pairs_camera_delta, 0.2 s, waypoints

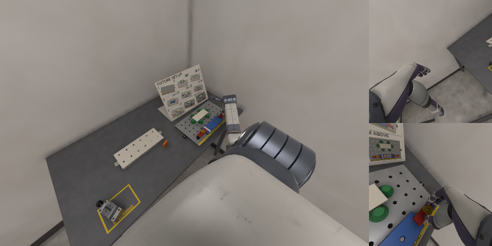R 294 -79 923, -1 64 77, 47 -68 57, 18, tips 12 27 124, 24 62 125, 3 57 125, -10 43 56, -22 41 51. L -561 334 29, 0 64 77, 71 54 -46, 96, tips 15 12 123, 21 -106 124, 4 -106 125, -13 -107 122, -28 -104 102. Base. Head -45 50. Camera 721, 0 -64 -77

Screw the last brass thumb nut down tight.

R: position x=-5 y=+0 z=+3 rotation rx=+0.1 ry=+19.5 rz=+22.8 grip=-15 thumb thumb_x=+10 thumb_y=+34 thumb_z=-14 index index_x=-4 index_y=-20 index_z=-8 middle middle_x=+2 middle_y=-15 middle_z=-8 ring ring_x=+0 ring_y=+0 ring_z=+0 little little_x=+1 little_y=-1 little_z=+1 | L: position x=-1 y=+0 z=+1 rotation rx=+0.0 ry=+0.1 rz=+0.0 | base forward=+0 left=+0 turn_left=+0.0 | head pan=+0.1 tilt=+0.0
